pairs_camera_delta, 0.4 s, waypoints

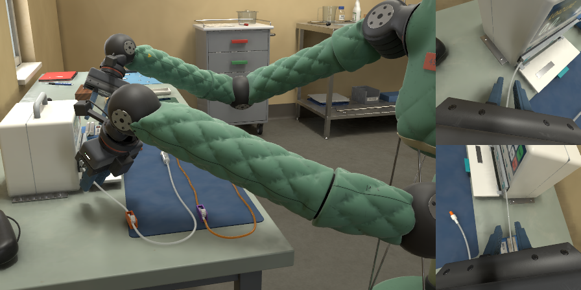R -323 -72 1190, -26 92 -29, -87 -35 -33, 27. L -244 71 882, -50 63 60, 58 -27 77, 22. Camera 387, -1 -95 -32

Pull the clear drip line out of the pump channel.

R: position x=+1 y=+35 z=-46 rotation rx=-0.1 ry=+0.0 rz=+0.1 | L: position x=+0 y=+0 z=+1
